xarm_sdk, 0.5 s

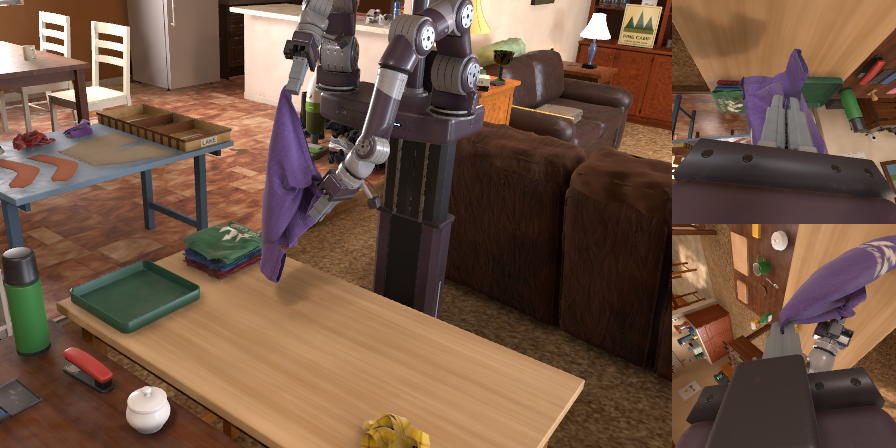R 454 -28 1391, 61 19 -77, -70 -34 -63, 3. L 448 52 1091, 21 -53 -82, 97 3 23, 7. Base. Camera 1603 943 1711, -74 -53 -40, -60 80 5
right.set_servo_cartesian([453.7, -27.7, 1390.6, -140.8, -4.2, -67.5])
right.set_gripper_position(30)
left.set_servo_cartesian([448.1, 51.6, 1091.1, 164.4, 31.2, 83.6])
left.set_gripper_position(61)
base.move(0.0, 0.0, 0.0)

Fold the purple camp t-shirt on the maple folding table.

right.set_servo_cartesian([454.1, -37.7, 1390.1, -143.6, -17.2, -51.8])
right.set_gripper_position(33)
left.set_servo_cartesian([448.0, 69.9, 1112.5, 161.3, 28.9, 83.2])
left.set_gripper_position(38)
